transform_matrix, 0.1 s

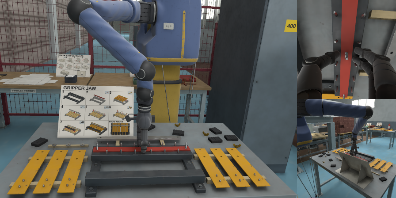R 740 -289 72, 0 1 -100, -100 6 0, 40, tips 0 -31 176, 15 32 177, -15 30 178. Base. Camera 1698 -451 607, -94 17 -30, 17 98 5
matrix: -0.065 -0.998 -0.003 0.740 -0.998 0.065 0.007 -0.289 -0.007 0.004 -1.000 0.072; gripper: 0.040; thumb: 0.000 -0.031 0.176; index: 0.015 0.032 0.177; middle: -0.015 0.030 0.178
base: 0.000 0.000 0.000

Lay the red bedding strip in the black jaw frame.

matrix: -0.064 -0.998 -0.005 0.739 -0.998 0.064 0.007 -0.289 -0.007 0.006 -1.000 0.079; gripper: 0.045; thumb: 0.000 -0.035 0.177; index: 0.015 0.034 0.177; middle: -0.015 0.033 0.178
